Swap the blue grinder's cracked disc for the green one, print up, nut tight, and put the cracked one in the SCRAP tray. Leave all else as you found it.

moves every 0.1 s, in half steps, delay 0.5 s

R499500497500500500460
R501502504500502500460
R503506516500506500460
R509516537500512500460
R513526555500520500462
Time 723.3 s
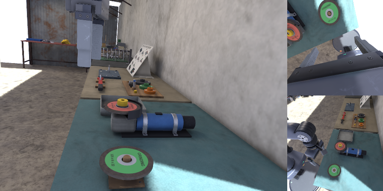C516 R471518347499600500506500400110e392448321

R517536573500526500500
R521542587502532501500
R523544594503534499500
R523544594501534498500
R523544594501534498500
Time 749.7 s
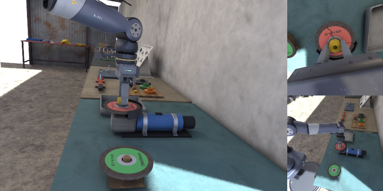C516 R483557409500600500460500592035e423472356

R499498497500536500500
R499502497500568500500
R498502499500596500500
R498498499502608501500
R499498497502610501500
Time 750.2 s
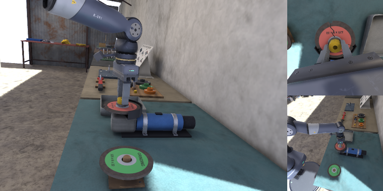C516 R483556409500600500461500592043e422472356

R499498497500610500500
R499498497500610500500
R498498499502608501500
R499498497502610501500
R499498497502610501500
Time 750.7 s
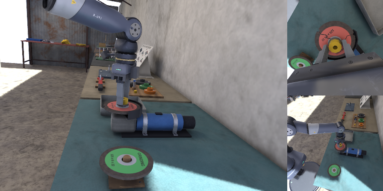C516 R483557409500600500544500590043e422472356

R497498497502608501500
R497498497501610503500
R498498499499610502500
R500500500500610500500
R499498497502608501500
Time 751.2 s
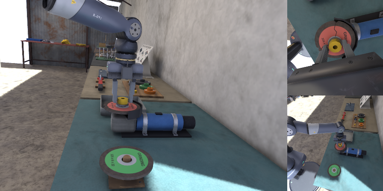C516 R484557409500600500600500508043e422472356

R497498497502608501500
R499498497500610500500
R498498499500610500500
R499498497502608501500
R499498497502608501500
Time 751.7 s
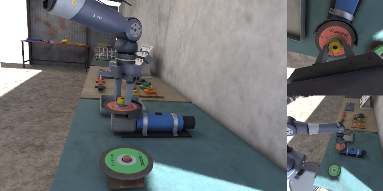C516 R483557409500600500557500418043e423472356

R499498497502610501500
R498498499500610500500
R499498497500610500500
R499498497502608501500
R499498497502610501500
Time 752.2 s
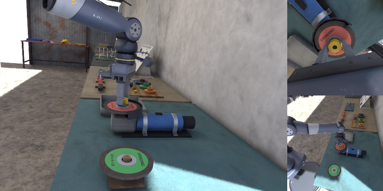C516 R483557409500600500458500409043e423472356

R498498499500608500500
R498498499500606500500
R499498497502588501500
R499498497502560501460
R499498497500522500460
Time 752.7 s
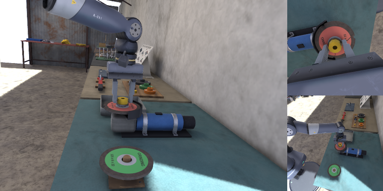C516 R483557409500600500400500491043e423472356

R499498497498486499460
R499498497500444500500
R499498497501414498500
R499498497499400497500
R499498497498400499500
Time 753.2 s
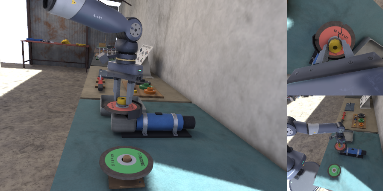C516 R483557409500600500415500553036e423472356

R496496499500402500500
R496496499501398498500
R496496499501398498500
R497496497501398498500
R497496497500400500500
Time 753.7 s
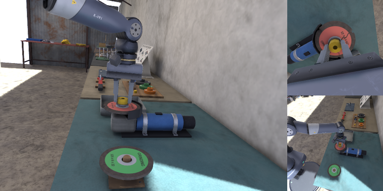C516 R484557409500600500402500482035e423472356

R497496497500400500500
R497496497501400498500
R497496497499400497500
R497494497498400499500
R497494497498398499500
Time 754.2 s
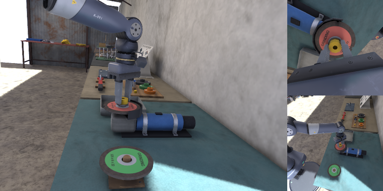C516 R484557409500600500458500409035e423472356

R497494497498400499500
R497494497498400499500
R497494497498400499500
R497494497498400499500
R497494497498400499500
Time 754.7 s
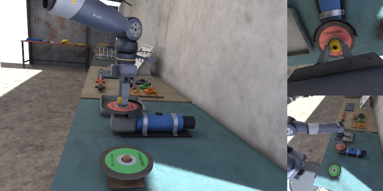C516 R484557409500600500550500413035e422472356

R497494497499406497500
R497494497499442497500
hold
R499496497500498500500
hold
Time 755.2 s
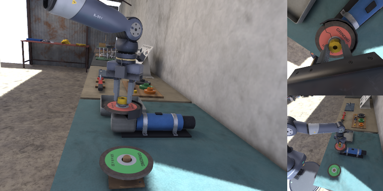C516 R484557409500600500600500490035e423472356

hold
R497494497
R497488497500502500500
R500482494500508500500
R506480487500516500500
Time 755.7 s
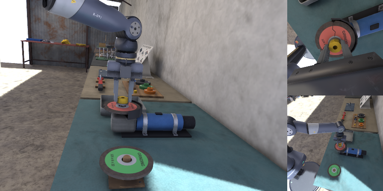C516 R484556409500600500599500516035e422472356

R515482475500524500500
R522488467500532500500
R529496457500536500500
R534502448500538500500
R538506443500538500500
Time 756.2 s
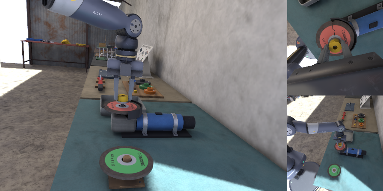C516 R484553408500600500600500510035e422471355

R538506443500538500500
R537510447500538500500
R536514449500540500500
R529526457501538498500
R523538463501538498500
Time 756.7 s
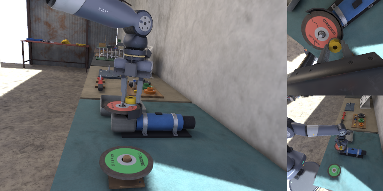C516 R493553396500600500597500476035e426471350

R518548472500540500500
R513552479500538500500
R507556485500538500500
R504556489501538498500
R500552494501534498500
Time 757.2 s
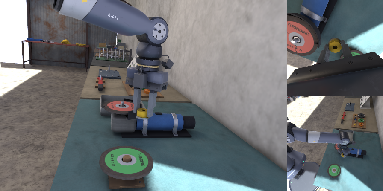C516 R502560384500600500582500443035e432474346

R499544497502528501500
R498536499502522501500
R499526497500514500500
R497514497
R496508499500500500515
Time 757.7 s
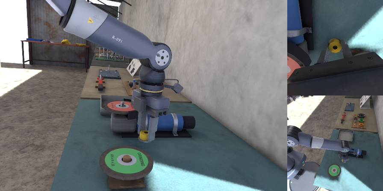C516 R505575381500600500557499418035e437479347

R498500499
hold
hold
hold
hold
